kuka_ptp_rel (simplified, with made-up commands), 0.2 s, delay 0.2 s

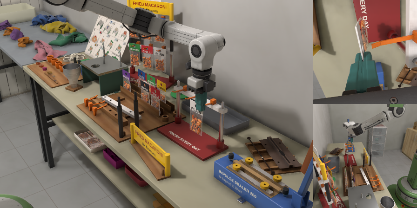R joints -8 62 86 80 -62 -88 7, 739 -314 212, 0 0 -100, 98 20 0, 1. Torso joints 592. Base. Camera 41 -1386 882, 39 80 -46, 90 -44 -2

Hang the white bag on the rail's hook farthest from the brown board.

PTP_REL {A1 0.17, A2 0.50, A3 0.27, A4 -1.72, A5 -0.62, A6 0.92, A7 1.26}
GRIP(0.0)
